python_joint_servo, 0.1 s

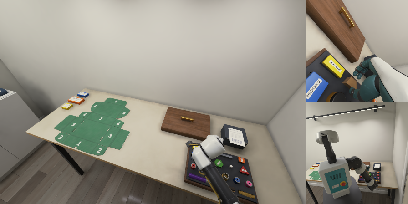R joints -11 24 113 -15 -81 36, 350 -432 60, -15 -30 -94, 84 -54 4, 30, tips 15 24 125, 24 70 126, 7 69 126, -10 43 56, -22 42 51. Torso joints 442. Base. Camera 73 -25 706, 75 -19 -63, -25 -97 0
arm.servo_j([-0.194, 0.415, 1.976, -0.269, -1.411, 0.626])
arm.gripper.move(0.030)
arm.move_thumb(0.015, 0.024, 0.125)
arm.move_index(0.024, 0.070, 0.126)
arm.move_middle(0.007, 0.069, 0.126)
arm.move_ring(-0.010, 0.043, 0.056)
arm.move_little(-0.022, 0.042, 0.051)
torso.move(0.442)
base.move(0.000, 0.000, 0.000)

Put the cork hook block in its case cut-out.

arm.servo_j([-0.182, 0.449, 2.037, -0.235, -1.484, 0.617])
arm.gripper.move(0.031)
arm.move_index(0.023, 0.070, 0.126)
arm.move_ring(-0.010, 0.042, 0.059)
arm.move_little(-0.022, 0.041, 0.053)
